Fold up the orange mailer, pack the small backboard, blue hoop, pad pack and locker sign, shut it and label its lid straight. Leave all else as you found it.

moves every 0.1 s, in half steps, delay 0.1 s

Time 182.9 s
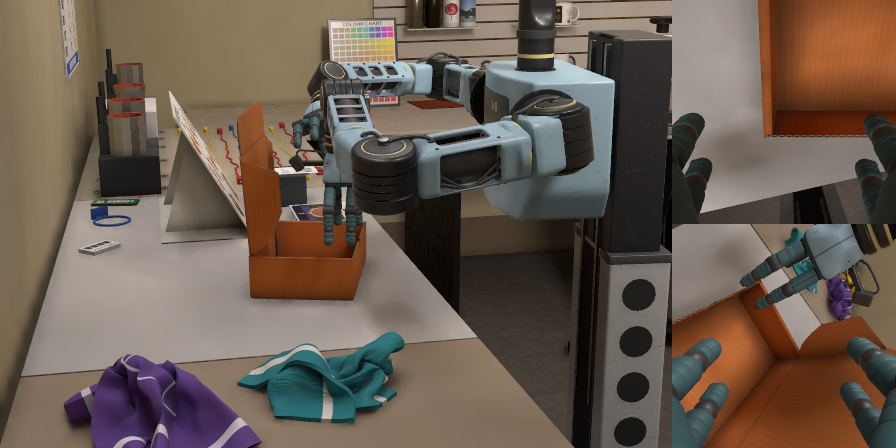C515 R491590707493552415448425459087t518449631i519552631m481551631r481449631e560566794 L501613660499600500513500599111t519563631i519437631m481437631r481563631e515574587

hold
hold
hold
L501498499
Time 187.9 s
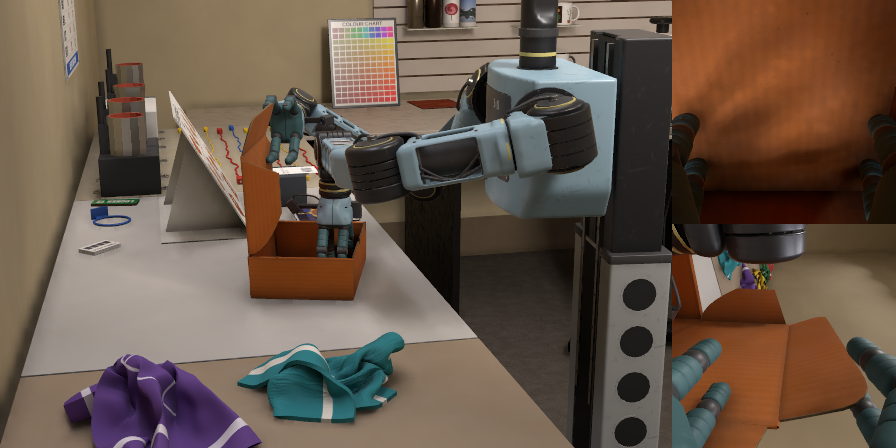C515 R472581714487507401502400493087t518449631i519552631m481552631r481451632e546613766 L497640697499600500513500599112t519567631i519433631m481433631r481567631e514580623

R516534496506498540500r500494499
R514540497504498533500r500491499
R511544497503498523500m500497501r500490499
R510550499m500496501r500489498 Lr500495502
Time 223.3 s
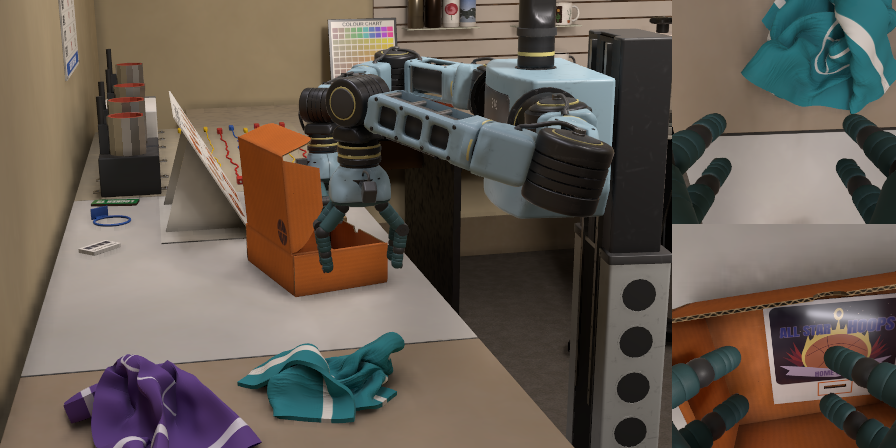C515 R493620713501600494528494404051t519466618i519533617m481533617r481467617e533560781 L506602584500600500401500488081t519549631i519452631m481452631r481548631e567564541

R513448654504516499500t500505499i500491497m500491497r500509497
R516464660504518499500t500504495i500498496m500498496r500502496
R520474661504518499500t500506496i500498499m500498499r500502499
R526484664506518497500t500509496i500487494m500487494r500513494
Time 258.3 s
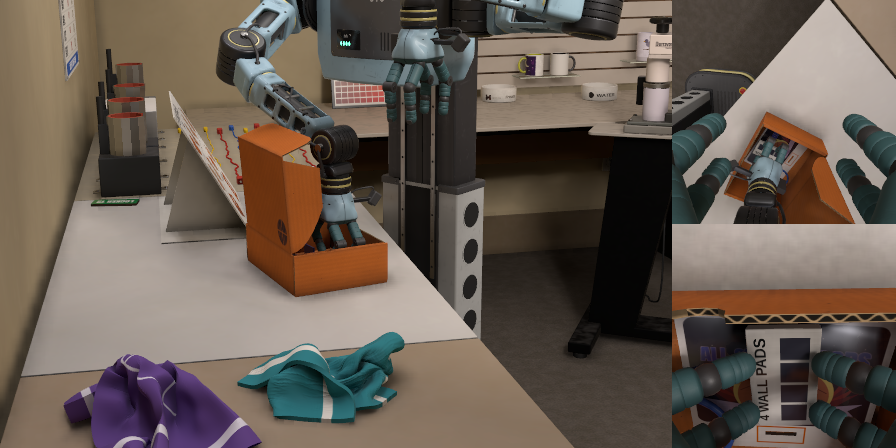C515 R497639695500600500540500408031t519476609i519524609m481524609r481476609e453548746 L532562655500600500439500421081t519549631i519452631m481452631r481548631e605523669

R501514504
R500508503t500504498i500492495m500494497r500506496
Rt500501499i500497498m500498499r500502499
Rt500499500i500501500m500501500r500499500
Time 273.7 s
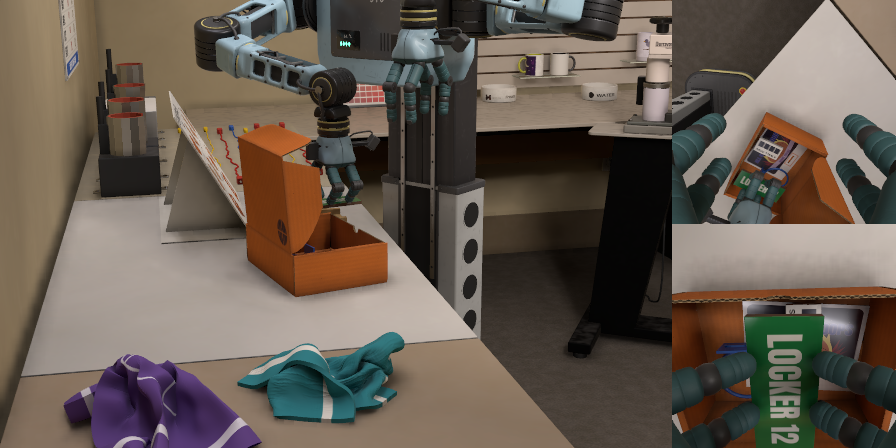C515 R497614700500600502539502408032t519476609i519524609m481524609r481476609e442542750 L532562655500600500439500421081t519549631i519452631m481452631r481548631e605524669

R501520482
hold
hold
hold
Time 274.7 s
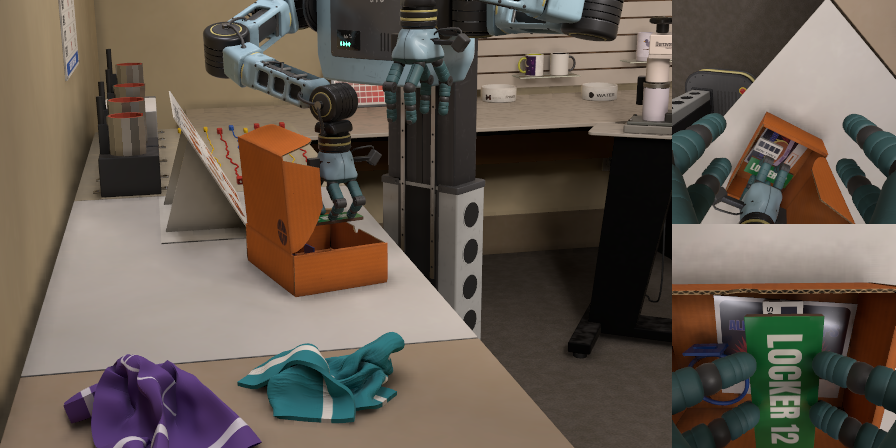C515 R498619695500600500541500409032t519476609i519524609m481524609r481476609e446544748 L532562655500600500439500421081t519549631i519452631m481452631r481548631e605524669

R503526506
R506554506
R506576506
R501582504
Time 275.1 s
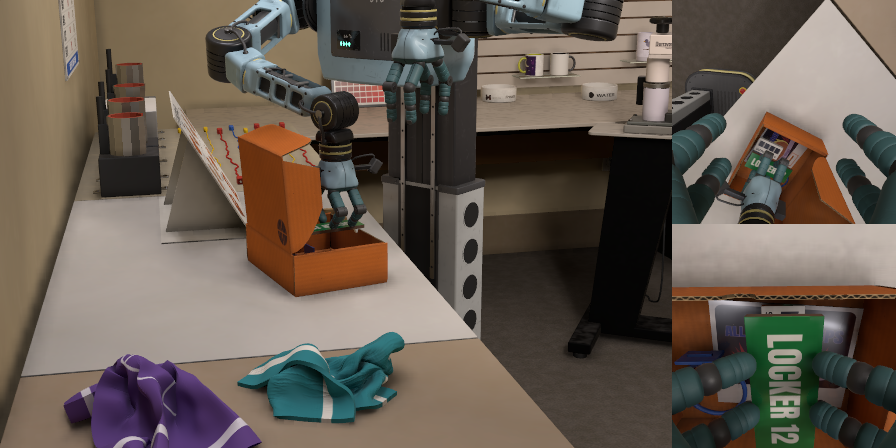C515 R498625695500600500541500409032t519476609i519524609m481524609r481476609e447546748 L532562655500600500439500421081t519549631i519452631m481452631r481548631e605524669

R501576504
R499564504
R499546504
R500530503
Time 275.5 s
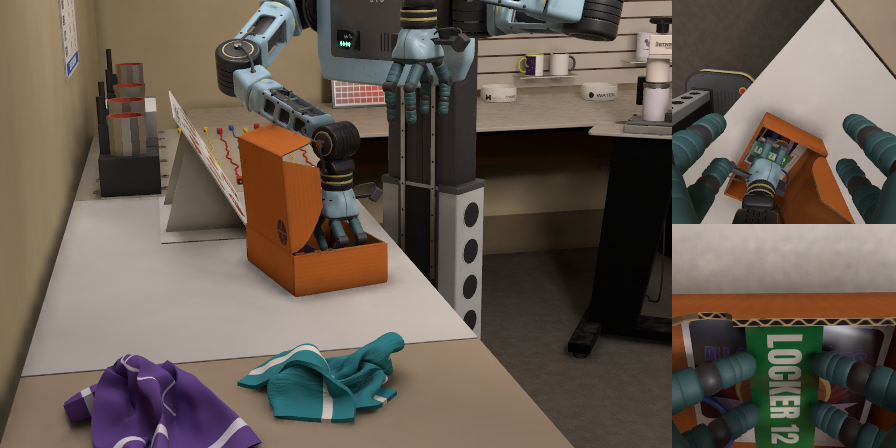C515 R498637695500600500541500409032t519476609i519524609m481524609r481476609e451553749 L532562655500600500439500421081t519549631i519452631m481452631r481548631e605524669

R500516503
R500508503t500505498i500492495m500492496r500506497
Rt500502500i500497499m500497499r500502500
Rt500499500i500501500m500501500r500499500
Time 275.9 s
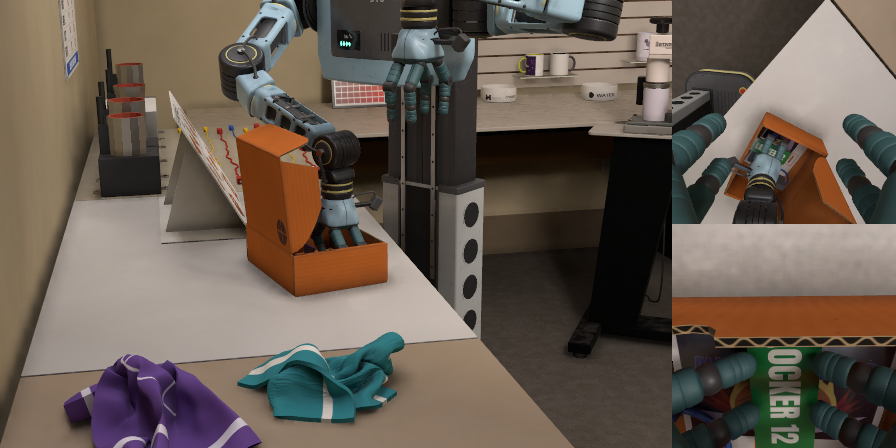C515 R498640695500600500541500409032t519476609i519524609m481524609r481476609e453555750 L532562655500600500439500421081t519549631i519452631m481452631r481548631e605524669

Rt500498501i500502502m500502502r500498501
Ri500502501m500502501
Ri500501501
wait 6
Rt500499500
R500498503
R500496503
hold
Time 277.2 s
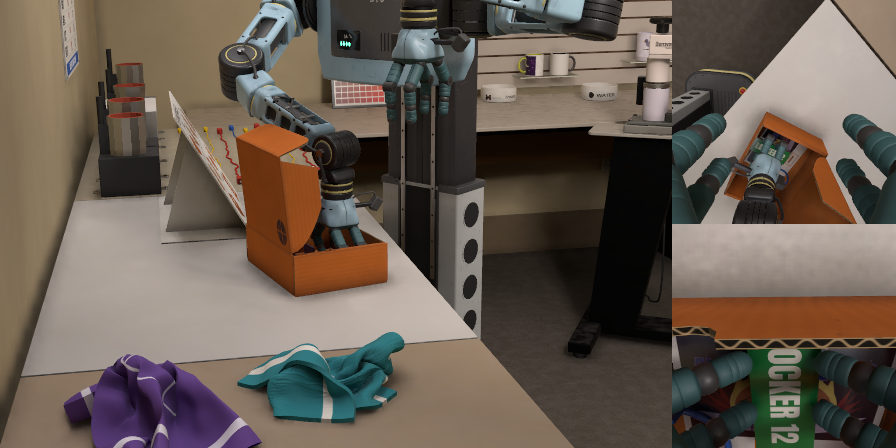C515 R498641695500600500541500409036t519474610i519526610m481526610r481474610e453555750 L532562655500600500439500421081t519549631i519452631m481452631r481548631e605524669

hold
hold
R500476503t500499501i500501501m500501501r500499501e494482494
R500450503 L496506504500502500500
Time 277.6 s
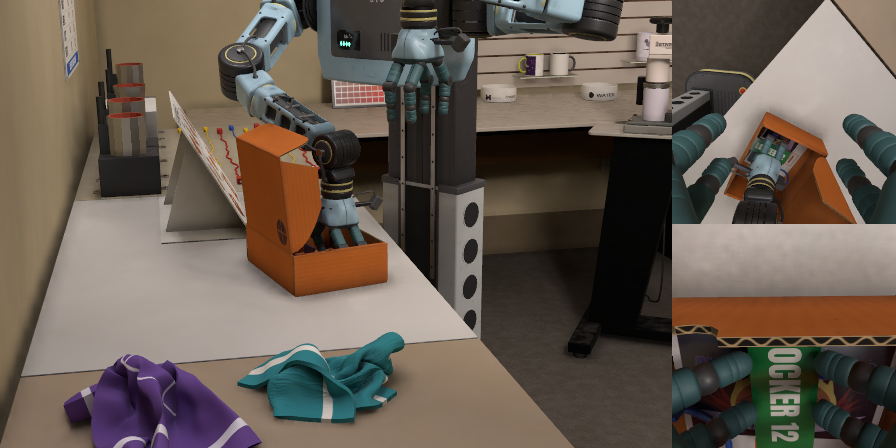C515 R498640695500600500541500409036t519474610i519526610m481526610r481474610e453555750 L532562655500600500439500421081t519549631i519452631m481452631r481548631e605524669

R499410510500504500500 L475542506504510504500
R497382523500510500500t500497503i500503503m500503503r500496503 L448584507508520508500
R494372551501524499500m500503503 L431614507513528513500
R493380578504536499500i500503502e431446524 L424626509513530516500e456524479
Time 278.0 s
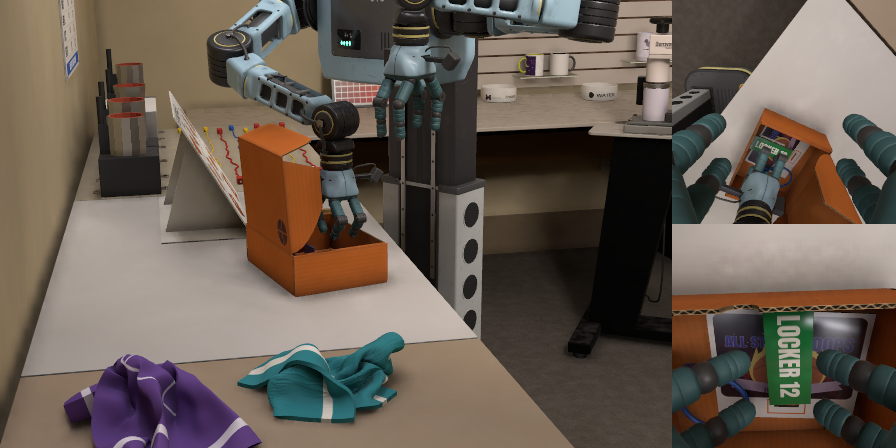C515 R498624698500600499537499407040t519472612i519528612m481528612r481472612e447549749 L527571656498600504433501425081t519549631i519452631m481452631r481548631e603525668

R490394606506548497500 L422630510511530517500
R487406620508554497500 L424628511510530518500
R472414624508560497500 L425628510510530518500
R452422622508564497500 L425626510508530520500
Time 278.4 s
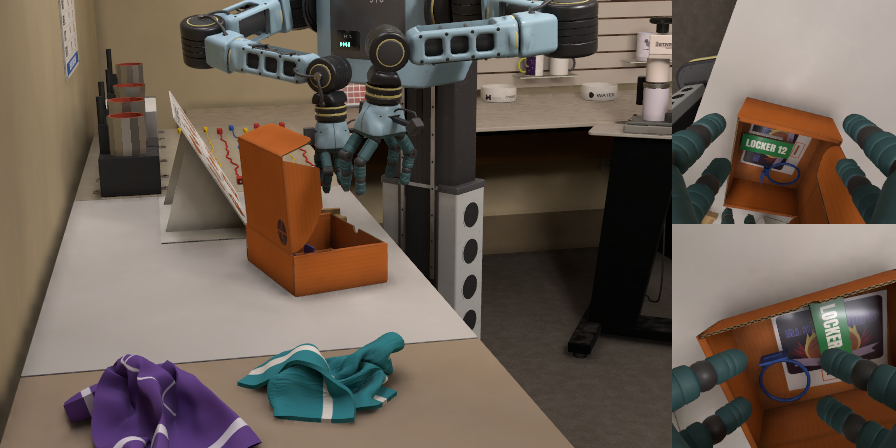C515 R496606715503600500510500401043t519470614i519530614m481530614r481470614e434540756 L513593657490599513421500439081t519549631i519452631m481452631r481549631e594530663

R428428612508568497500 L432620514506526520500
R407436602508568497500e418470622 L442606521503518517500
R393440591508568497500e425466640 L459584530500510514500
R384442579508564497500e441460647 L472562534497502511500
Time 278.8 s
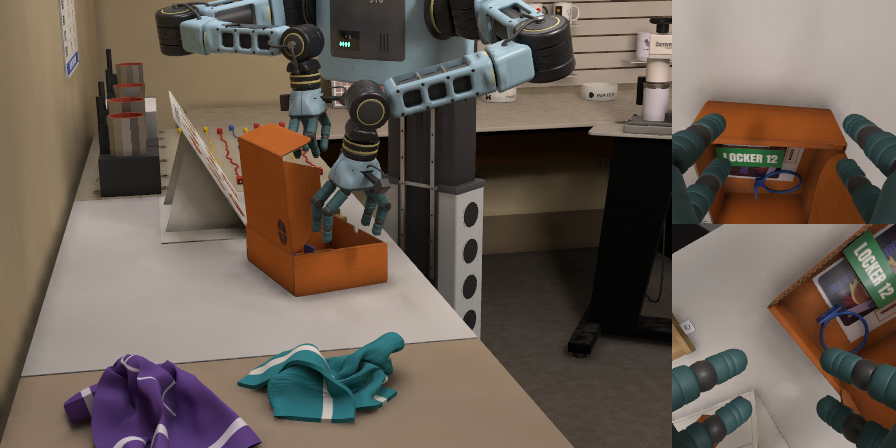C515 R484594733506600502471503404043t519470614i519530614m481530614r481470614e419536773 L501613659484597520413495451081t519549631i519452631m481452631r481549631e584538661

R378442545507552499500 L484542530496500510500
R376444503507540499500 L492530523494500508500
R383450453506524500500 L496522513496504507500
R394456414 L496518507497510506500
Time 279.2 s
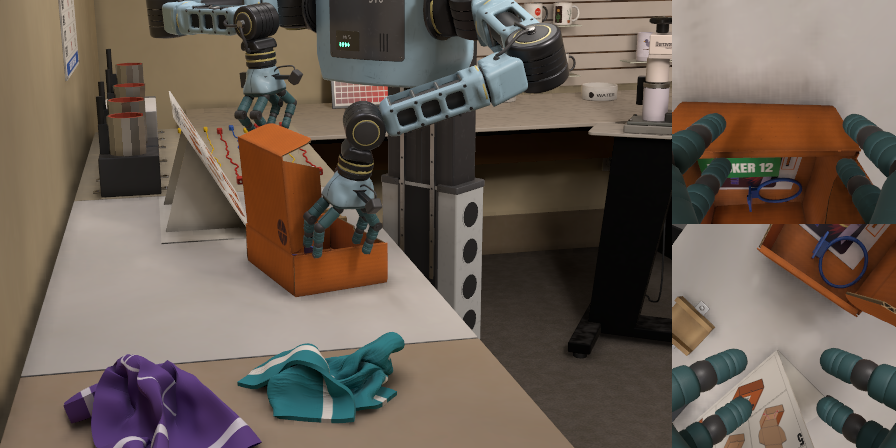C515 R463584740508600503444507418043t519470614i519530614m481530614r481470614e411529796 L498621664479596518413490452081t519549631i519452631m481452631r481549631e582542661

R411464388 L496514504499516504500
R428474380 L494518506501520499500
R458510412 L496524504504516487500
R487546453e508516469 L496528501506508480500m500501502
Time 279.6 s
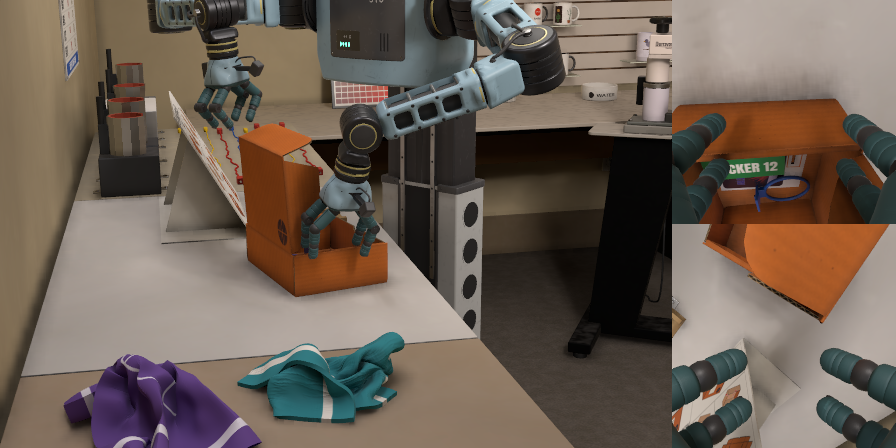C515 R448578721509600504442509419043t519470614i519530614m481530614r481470614e412527790 L497622665481596521409490460081t519549631i519452631m481451630r481549631e580543661

R506568486e506524486 L499526501503504483500
R511570497e504526493 L501520501500502492500
R511558500e503522497 Lm500503502
R508544500 Lm500503502
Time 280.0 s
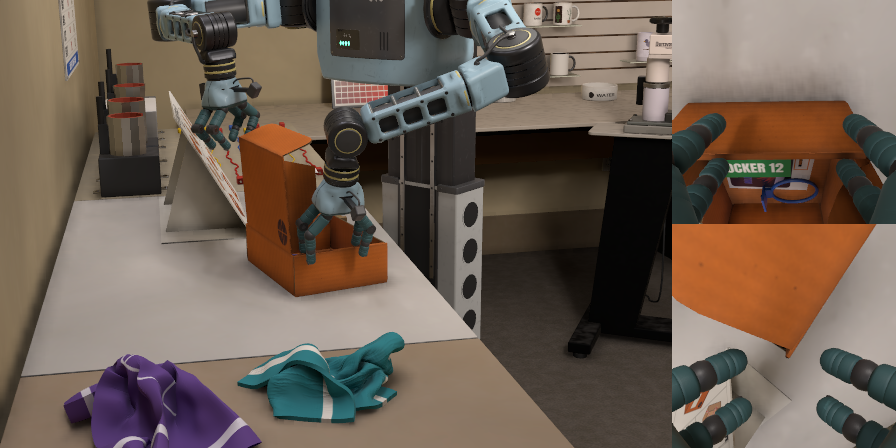C515 R448589718508600504442508419043t519470614i519530614m481530614r481470614e413530786 L496623665490596525408500462081t519549631i519452631m481450631r481549631e573544660

R504526499
hold
hold
R500500500 Lm500503501
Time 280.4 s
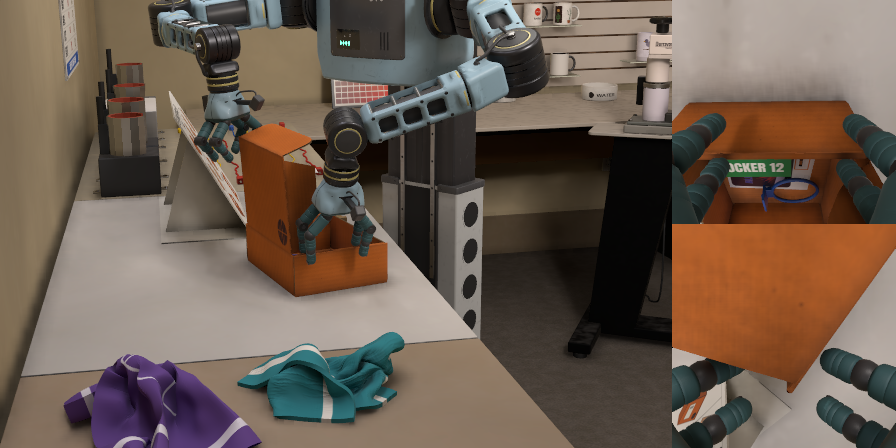C515 R449593718508600504442508419043t519470614i519530614m481530614r481470614e414533785 L496623665490596525408500462081t519549631i519452631m481450631r481548631e573544660

Lm500504501
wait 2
Lr500501501
R501500496
Lm500504501
Lm500505501
hold
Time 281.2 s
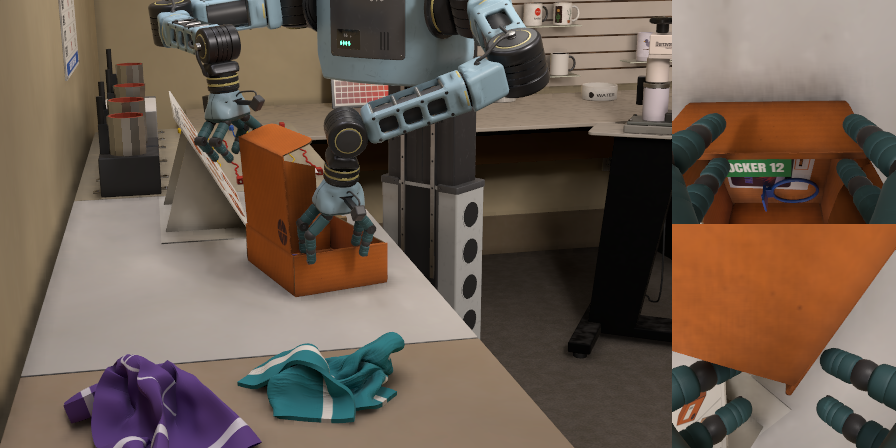C515 R449593718508600504442508419043t519470614i519530614m481530614r481470614e414533785 L496623665490596525408500462081t519549631i519452631m481451631r481549631e573544660

Lr500500501
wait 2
R523502497497500506500
R545504494493500513500
R559506497490500524500 Lm500506501r500500501
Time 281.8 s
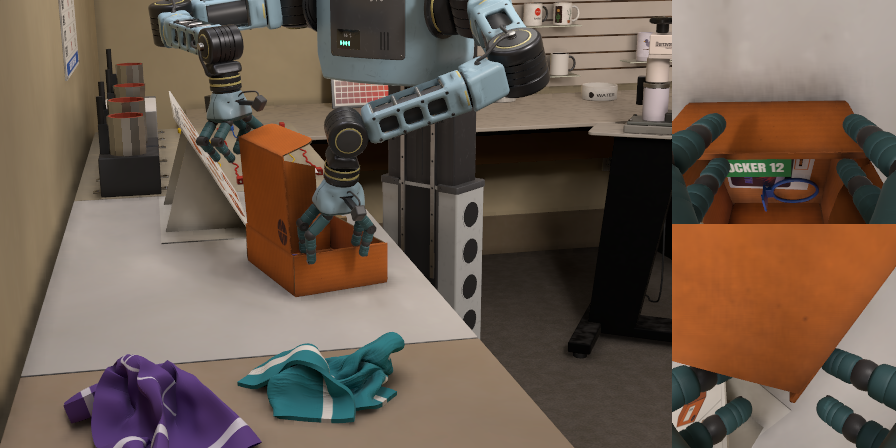C515 R451594718506600503441506419043t519470614i519530614m481530614r481470614e414533785 L496623665490596525408500462081t519549631i519452631m481450631r481549631e573544660

R562506503486500531500
R558508510483500537500
R555510516483500537500 Lm500506502
R548512517484500535500
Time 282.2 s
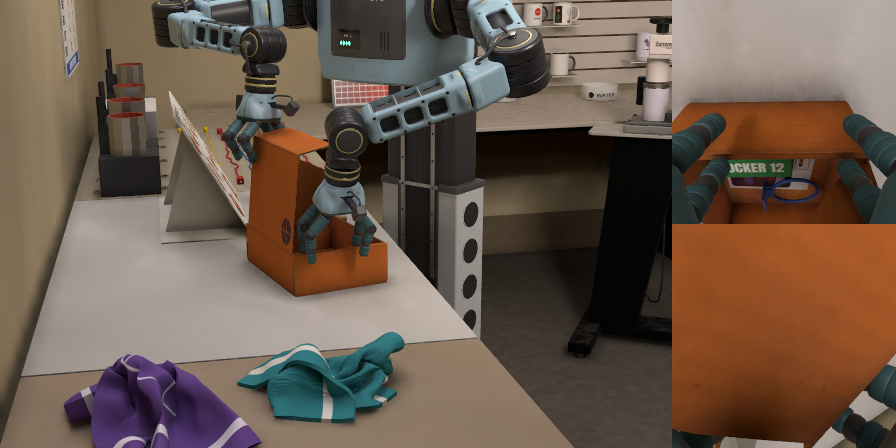C515 R461595718487599494442488420043t519470614i519530614m481530614r481470614e416532778 L497623665489596525408500462081t519549631i519452631m481451631r481549631e574544660

R544514518486500531500e530498448
R540516517487500527500e527502453
R538516516492498520500e525502458
R535518516494498511500 Lm500507501
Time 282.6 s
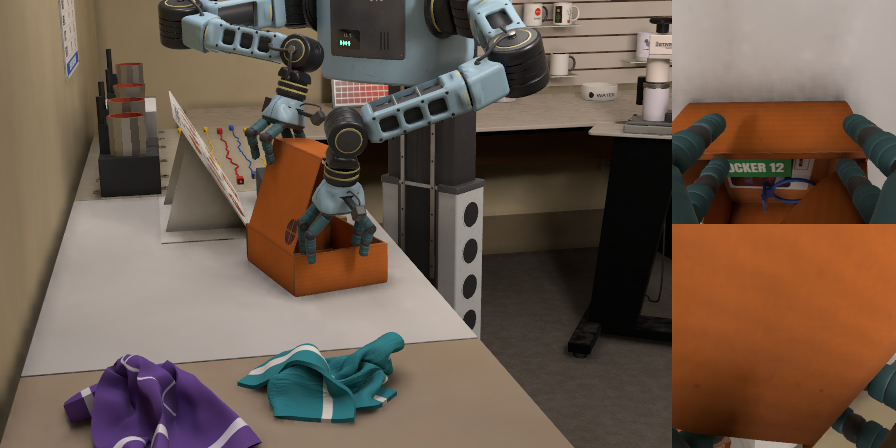C515 R467597721471595487445472421044t519470614i519530614m481530614r481470614e421532770 L496623665490596525408500462081t519549631i519452631m481450631r481549631e573544660

R535518516 L504520501500500500500
R533516518504500493500 L504524501514500506500
R533512524510500482500i500499499 L504528499533500513500
R530504530517500466500 L504530496544500518500
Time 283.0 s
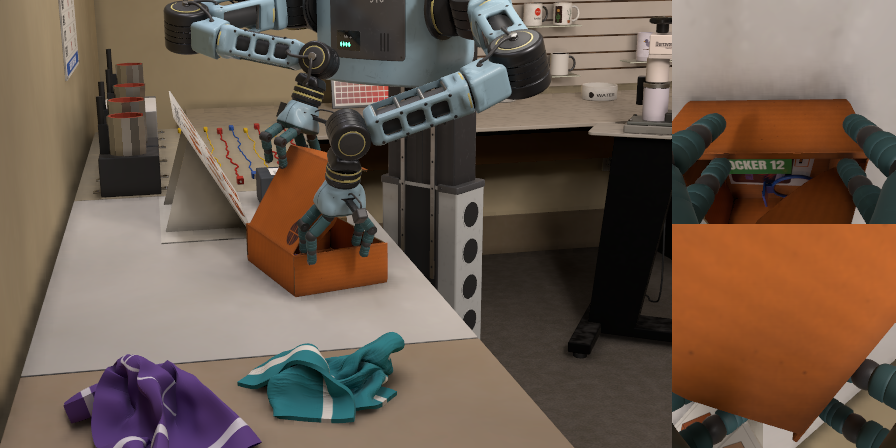C515 R473600724468594485446469422045t519470614i519531615m481530614r481470614e424534765 L497623665487594531408500462081t519549631i519452631m481451631r481549631e574545660

R525500534520500458500 L504532496548500520500r500499501
R521498527518504456500i500498498 L504532496550500521500
R520498517517508460500 L504532496545498520500
R521500510516512465500 L503528497530498513500r500498500
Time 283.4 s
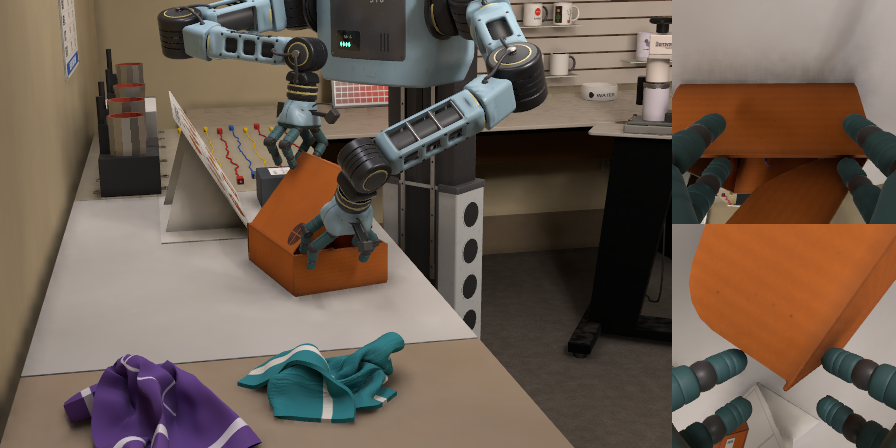C515 R478600729487599494441488420044t519470614i519530614m481530614r481470614e420537772 L497624665478580555407500463081t519549631i519452631m481452631r481550631e573550662

R521500504516514467500 Lr500498500
R523502497516520470500i500499499 L503520500500498500500
R524502490514526475500
R527502484514530477500
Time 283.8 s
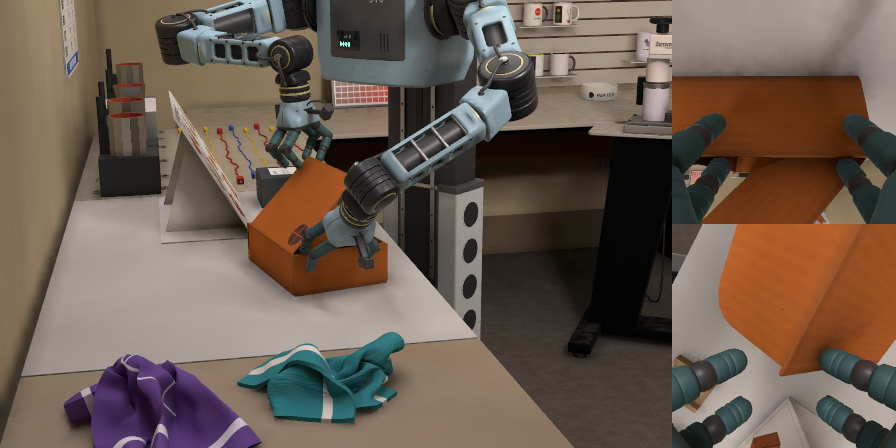C515 R482600730510599504432510427043t519470614i519529613m481530614r481470614e419541776 L497625665473569567407500463081t519549631i519452631m481451631r481549631e570554663

R530502479516532479500
R538504462516538484500e523514469
R545508443514544494500i500501501e537512446
R548512432508542506500e547504431 Lr500498500
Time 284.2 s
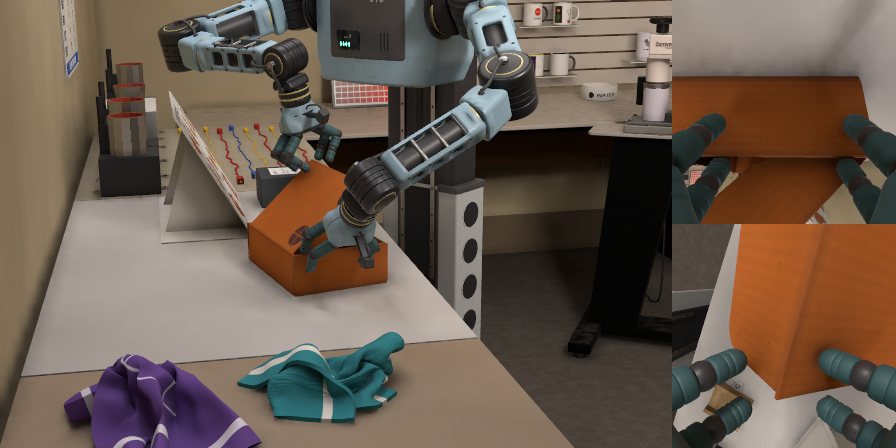C515 R488600726522597510421524444042t519470614i519528612m481530614r481470614e421544774 L497625665473570567407500462081t519549631i519452631m481451631r481549631e570554663

R545516435500532517500
R534518452490518527500i500501501 Lm500507501
R521520473484508535500i500501501
R508518489482502538500i500501501 Lr500498501
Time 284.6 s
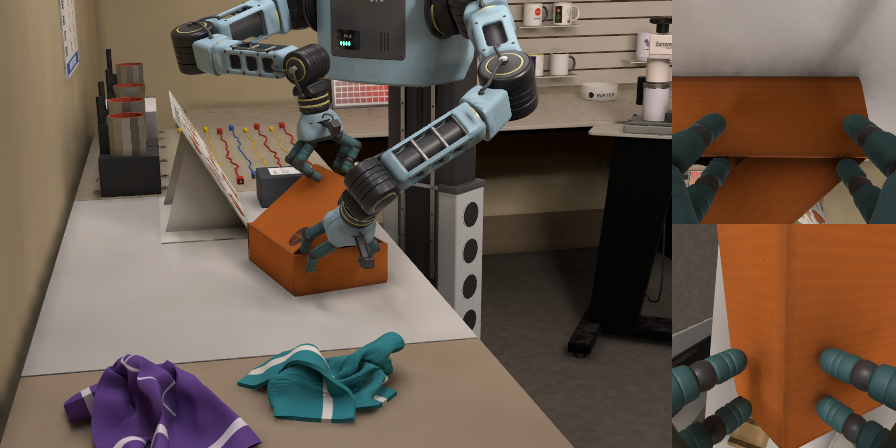C515 R495603716514599507410515460043t519470614i519529613m481530614r481470614e429544763 L497625665473569567407500462081t519549631i519452631m481451631r481549631e570554664

R501518496482500538500
R500516497482500535500
R499518499483500534500
R497520497483500534500
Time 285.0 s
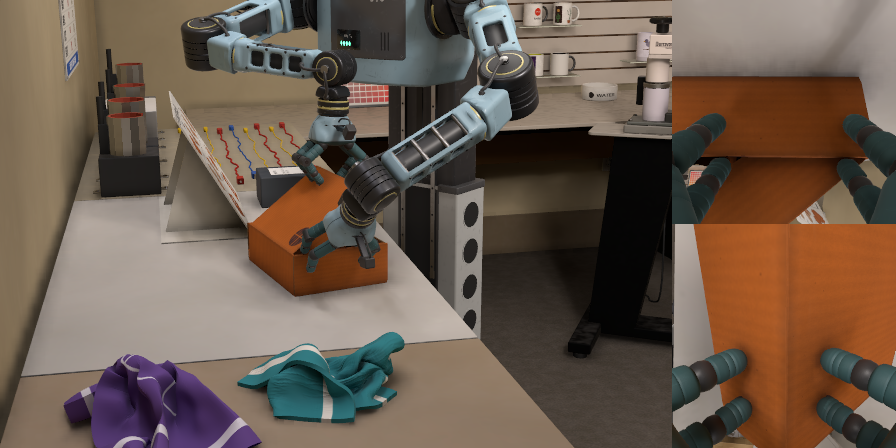C515 R495606715494600497409493460043t519470614i519530614m481530614r481470614e434542756 L497625665473570567408500462081t519549631i519452631m481451631r481549631e570554664

R494522497486498534500
R493524496486498531500 Lr500497501
R493524496487500530500
R490524496487500527500
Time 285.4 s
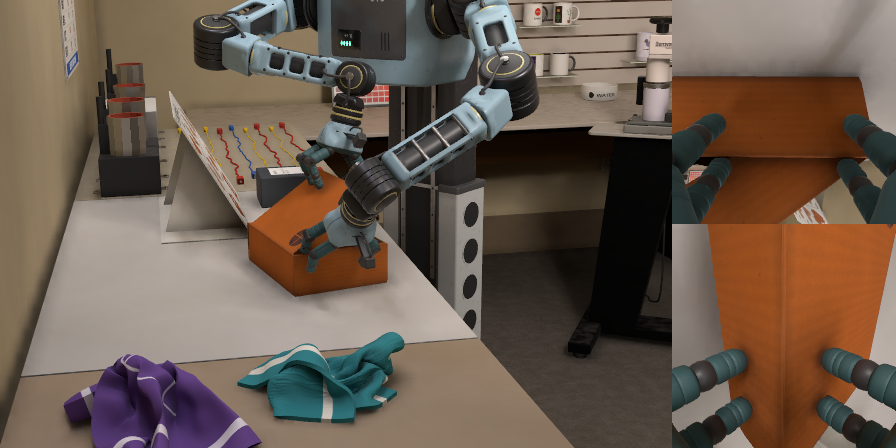C515 R494610714472595487413470461044t519470614i519530614m481530614r481471613e440541751 L497625665473569566408500462081t519549631i519452631m481452631r481549631e570554664

R489522494489500525500e533498479
R489520494490500521500e528498483
R490518496493500516500e521498487
R493512496r500499501 Lr500496501
